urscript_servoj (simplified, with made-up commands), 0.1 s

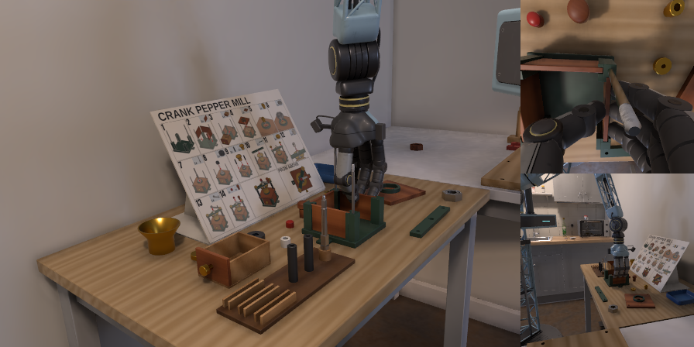R joints -39 55 -14 108 27 19 47, 621 273 893, 5 -4 -100, 74 -67 6, 1, tips 0 -13 175, 30 11 178, 0 11 178, -30 11 178. Torso joints 693. Base. Camera -302 478 1212, 96 0 -28, -2 -100 -6
servoj([-0.6778, 0.9597, -0.2509, 1.8779, 0.4743, 0.3281, 0.8236])
rq_move(254)
set_thumb([0.000, -0.013, 0.175])
set_index([0.030, 0.011, 0.178])
set_middle([0.000, 0.011, 0.178])
set_ring([-0.030, 0.011, 0.178])
set_torso([0.693])
set_base([0.000, 0.000, 0.0000])

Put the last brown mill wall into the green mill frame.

servoj([-0.6805, 0.9607, -0.2537, 1.8770, 0.4780, 0.3302, 0.8301])
rq_move(255)
set_thumb([0.000, -0.007, 0.172])
set_index([0.030, 0.007, 0.176])
set_middle([0.000, 0.007, 0.176])
set_ring([-0.030, 0.007, 0.176])
